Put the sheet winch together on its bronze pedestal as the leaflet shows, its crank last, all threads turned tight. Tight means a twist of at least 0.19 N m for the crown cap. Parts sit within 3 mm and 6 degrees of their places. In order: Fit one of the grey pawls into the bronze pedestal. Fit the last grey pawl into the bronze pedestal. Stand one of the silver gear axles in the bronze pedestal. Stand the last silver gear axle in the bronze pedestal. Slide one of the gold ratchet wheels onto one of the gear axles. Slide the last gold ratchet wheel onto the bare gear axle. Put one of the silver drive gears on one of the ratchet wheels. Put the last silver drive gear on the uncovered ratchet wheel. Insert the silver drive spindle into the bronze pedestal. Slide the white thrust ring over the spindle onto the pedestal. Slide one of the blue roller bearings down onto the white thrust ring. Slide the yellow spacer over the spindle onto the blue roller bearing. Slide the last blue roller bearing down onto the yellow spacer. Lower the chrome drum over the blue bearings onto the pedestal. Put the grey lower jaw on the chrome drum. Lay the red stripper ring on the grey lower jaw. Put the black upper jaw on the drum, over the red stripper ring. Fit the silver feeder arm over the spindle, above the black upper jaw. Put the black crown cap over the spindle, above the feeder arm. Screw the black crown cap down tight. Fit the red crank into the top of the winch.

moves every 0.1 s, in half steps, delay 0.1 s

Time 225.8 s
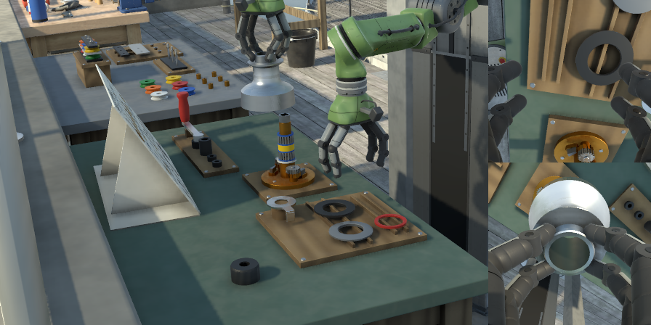C520 R507594683500600500414500551024t520481645i518520646m482521646r482478646e543551749 L545643635500600500411500454088t519552646i518448647m482448647r482551647e599577691

R527510491i502459476m502458475r502543475
R514520498i502459476m502458475r502543475
R507526502t498529485i502459475m502457474r502543474
R503526503i502458475m502457474r502544474
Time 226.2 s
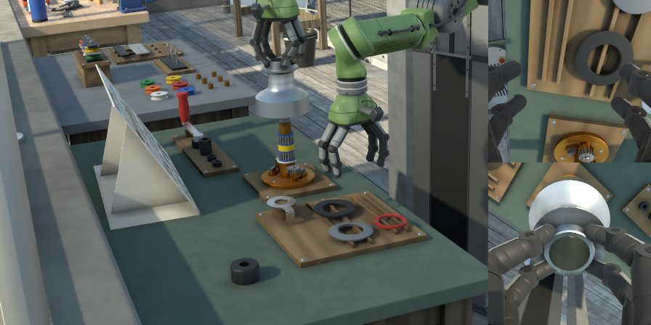C520 R512599680500600500414500551024t519481645i518520646m482522646r482478646e545555748 L545643635500600500411500454088t519552646i518448647m482448647r482551647e599577691

R502522506i502458475m502457474r502544474
R502514506i502458475m502457474r502544474
R502506506i502458475m502457474r502543474
R501496504i503459475m503457474r503543474
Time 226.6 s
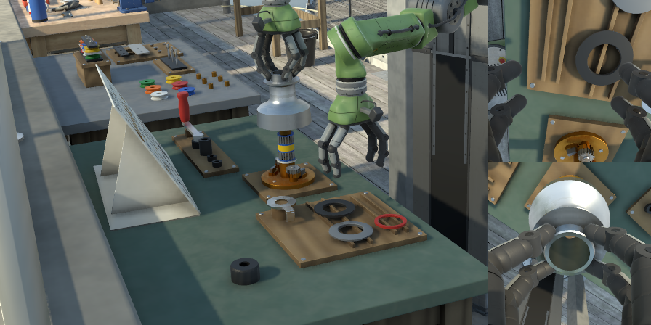C520 R512605680501600500414500551024t520481645i518520646m482521646r482478646e545558749 L545643635500600500411500454088t519552646i518448647m482448647r482551647e599577691

Ri503459476m503457475r503543475
R501492504i503459476m503457475r503543475
Ri503459476m503457475r503543475
Ri503459476m503458475r503543475
Ri503459476m503458475r503543475
Ri503459476m503458475r503543475
R502490508i503459476m503458475r503543475
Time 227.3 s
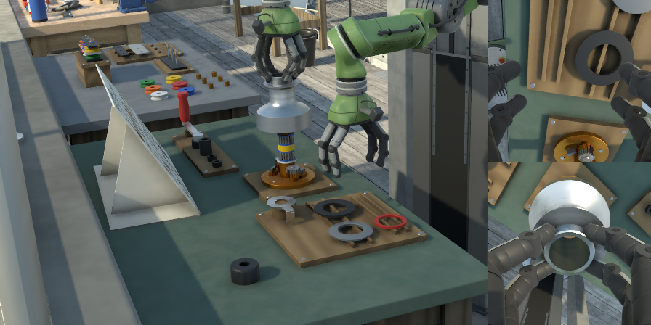C520 R512605680500600500414500551024t520481645i518520646m482522646r482478646e545559748 L545643635500600500411500454088t519552646i518448647m482448647r482551647e599577691

Ri503459476m503458475r503543475
Ri503459476m503458475r503543475
Ri503459476m503458475r503543475
Ri503459476m503458475r503543475
R501492504i503459476m503458475r503543475
R504500505i503459476m503458475r503543475
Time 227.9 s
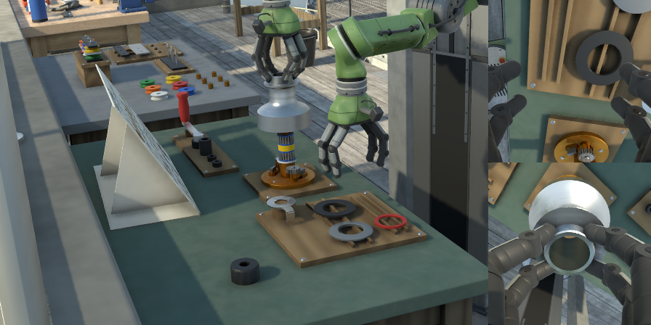C520 R512605680500600500414500551024t520481645i518520646m482522646r482478646e545559749 L545643635500600500411500454088t519552646i518448647m482448647r482551647e599577691

R504508505i503459476m503458475r503543475
R504516505i503459476m503458475r503543475
R502520506i503459476m503458475r503543475
R502532506i503459476m503458475r503543475
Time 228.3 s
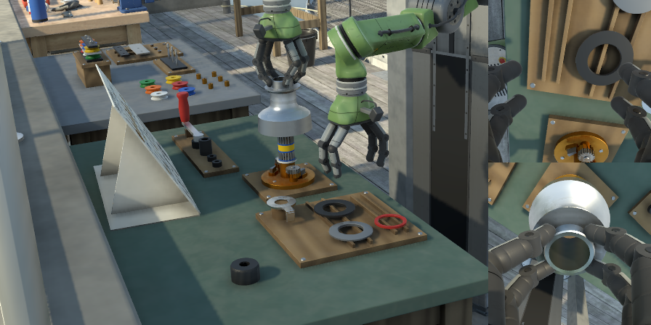C520 R512609680501600500414500551024t520481645i518520646m482522646r482478646e545562749 L545643635500600500411500454088t519552646i518448647m482448647r482551647e599577691

R501540504i503459476m503458475r503543475
R501542504i503459476m503458475r503543475
R501536504i503459476m503458475r503543475
R502530506i503459476m503458475r503543475
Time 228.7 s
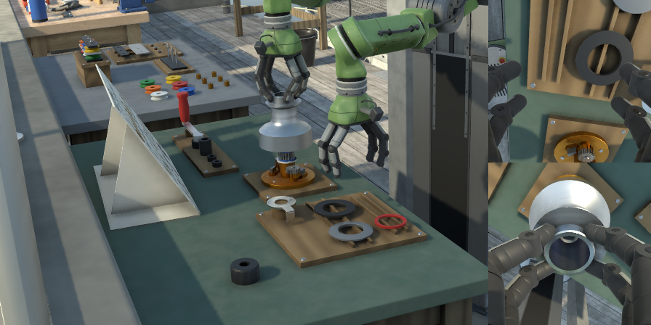C520 R512619680501600500414500551024t520481645i518520646m482522646r482478646e546567750 L545643635500600500411500454088t519552646i518448647m482448647r482551647e599577691

R501522504i504459476m503458475r503543475
R501520504i504459476m503458475r504543475
R501522504i504459476m504458475r504543475
R502524506i504459476m504458475r504543475
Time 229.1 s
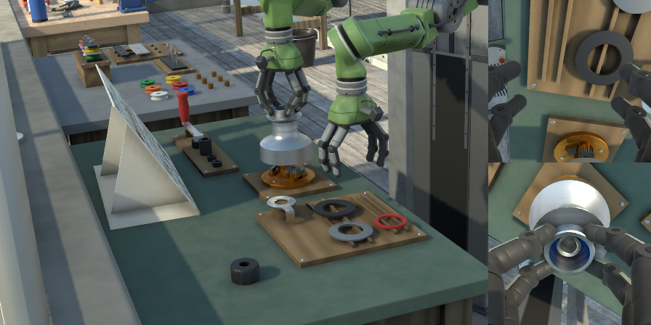C520 R512626680501600500414500551024t520481645i518520646m482522646r482478646e546571750 L545643635500600500411500454088t519552646i518448647m482448647r482551647e599577691

R501524504i504459476m504458475r504543475
R501524504
R502526506
R504538511t498524487i500461476m500460477r500541476
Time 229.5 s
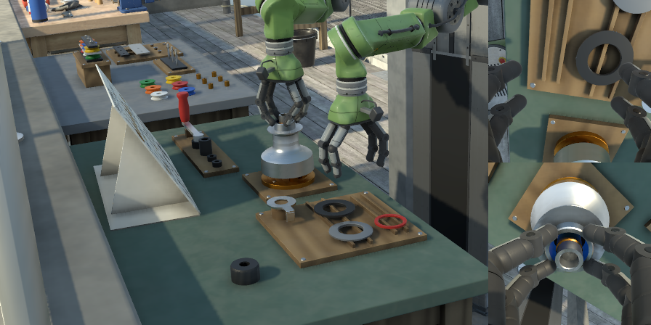C520 R512631680500600499414500551020t520484644i518519646m482520645r482478646e546573750 L545642635500600500411500454088t519552646i518448647m482448647r482551647e599577691

R504544513t498523488i500462478m500462478r500540478
R504544513i500463479m500463480r500539479
R505548515t498522489r500538479
R505550515i500464480r500538480
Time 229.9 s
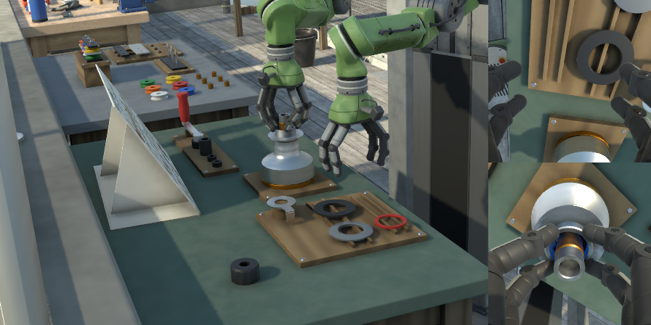C520 R512634680499600497414501551020t520484644i518520646m482521645r482478646e546575751 L545642635500600500411500454088t519552646i518448647m482448647r482551647e599577691

hold
Rt498522489i500463479m500462479r500539479
hold
hold
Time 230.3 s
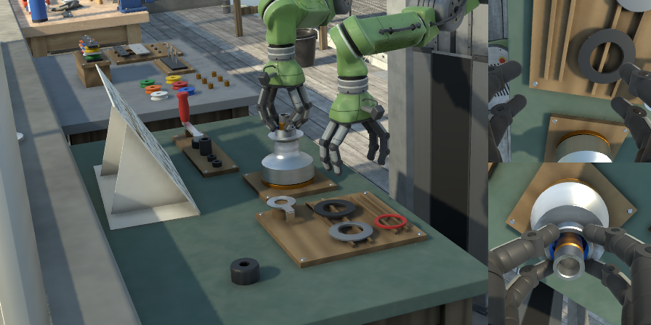C520 R512634681499600497414501551020t520484644i518520645m482521645r482478646e546575751 L546642635500600500411500454088t519552646i518448647m482448647r482551647e598577691

Rt498523488i500462478m500461478r500540478
hold
R504552513
R505554515
R505558515t498524488i500461477m500460477r500541477
R505560515
Ri500460476r500542476
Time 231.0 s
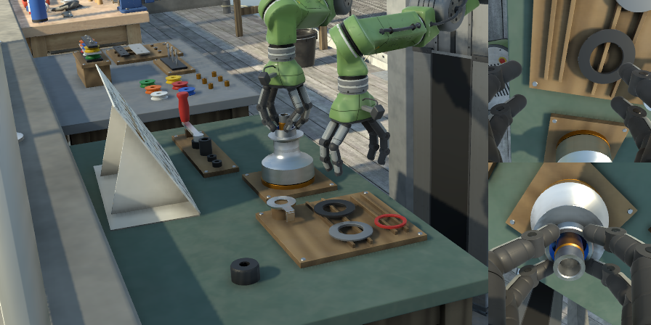C520 R512634681499600496414501551020t521484644i518520645m482521645r482478645e546575751 L546642636500600500411500454088t519552646i518448647m482448647r482551647e598577691

R505560515
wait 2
R504552513
R502542512
R501526510
R500512506
